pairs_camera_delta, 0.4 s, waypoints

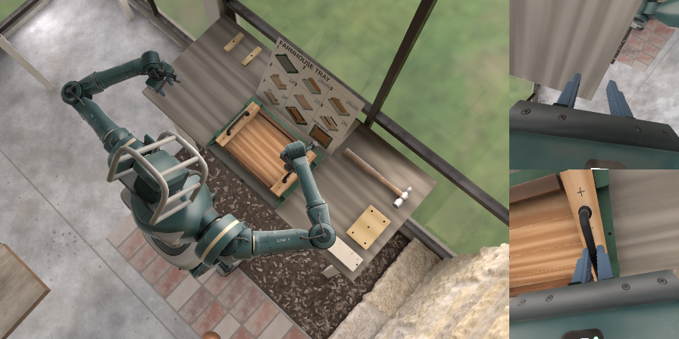R 154 -4 1704, 6 28 96, 73 64 -24, 11. L -350 -323 1753, 7 27 96, -55 81 -19, 44. Base. Camera 1744, -6 -28 -96

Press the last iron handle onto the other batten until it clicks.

R: position x=+1 y=+6 z=+19 rotation rx=+0.1 ry=+0.0 rz=-0.2 grip=-11 | base forward=+0 left=+0 turn_left=+0.0
